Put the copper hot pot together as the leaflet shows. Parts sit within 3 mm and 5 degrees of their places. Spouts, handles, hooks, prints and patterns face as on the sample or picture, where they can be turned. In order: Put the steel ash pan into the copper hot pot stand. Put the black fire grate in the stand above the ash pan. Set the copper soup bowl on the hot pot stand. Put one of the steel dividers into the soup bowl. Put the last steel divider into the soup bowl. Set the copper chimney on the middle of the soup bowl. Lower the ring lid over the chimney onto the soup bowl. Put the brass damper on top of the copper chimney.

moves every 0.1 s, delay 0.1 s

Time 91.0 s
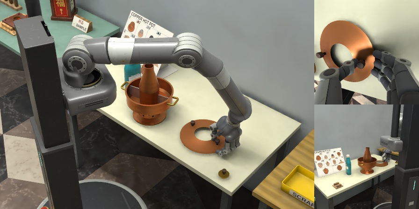C540 R567879631480595524561531427043t500465676i530525677m500531678r470526677e524735600

R499495500
R499489500
R500483500i500491497m500488497r500491497e497487494
R500478500t500520493
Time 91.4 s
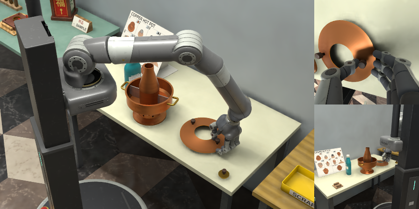C540 R567876632480595523561531427038t500468676i530526678m500529677r470526678e523732600

R500479499
R500483500
R500490501
hold
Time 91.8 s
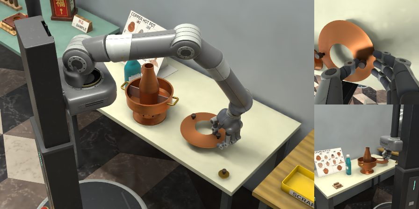C540 R567868631481595523561530427038t500468676i530526678m500529677r470526678e522725599

hold
hold
R500494500
R500488500
R500480500
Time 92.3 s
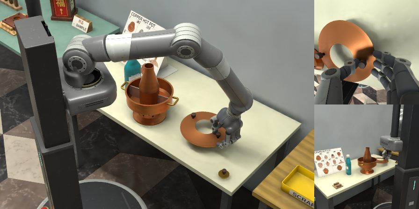C540 R567867632480595523561531427038t500468676i530526678m500529677r470526678e522724599

R499472500
R498463501501498501500
R497457502501497501500
R496452504500497500500
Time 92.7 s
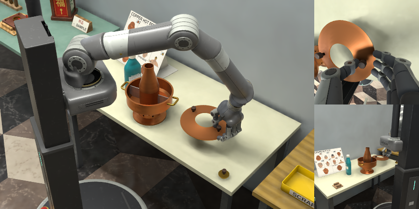C540 R567856632480595523562531427038t500468676i530526678m500529677r470526678e519714599

R493449506500496500500
R491447508500495501500
R488449509500494501500e480465503
R485451513500494501500e478466503
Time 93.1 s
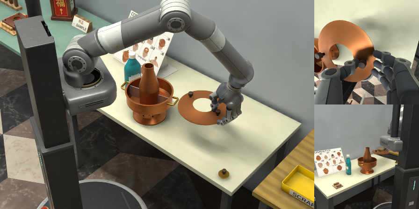C540 R564833634480596522566529431038t500468676i530526678m500529677r470526678e511697601

R481453515500495501500e476468506
R477457519500495501500e474469509
R473461523500494500500e474471510
R468467526500494501500e475473510
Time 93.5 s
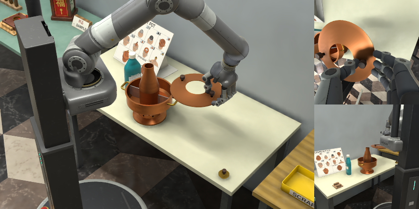C540 R556813641479596519572528436038t500468676i530526678m500529677r470526678e499681604

R465474528500495501500
R463482531500495501500
R460488533501494501500
R459493533501494501500
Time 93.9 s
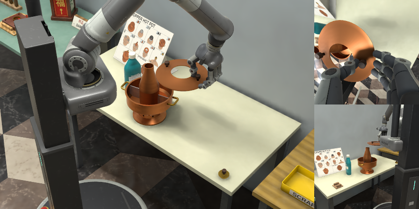C540 R540801653479596516577527442038t500468676i530526678m500529677r470526678e487670610

R459496532500495501500
R459499533500496501500
R460502533501496501500
R464509529501497501500
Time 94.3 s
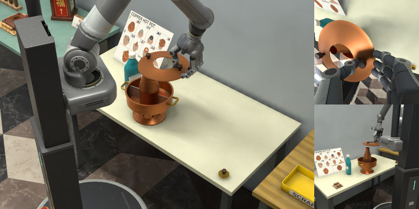C540 R522799668478596514582526448038t500468676i530526678m500529677r470526678e479664616

R470518524500498501500e505504510
R481529515
R492537506501499501500
R498540501
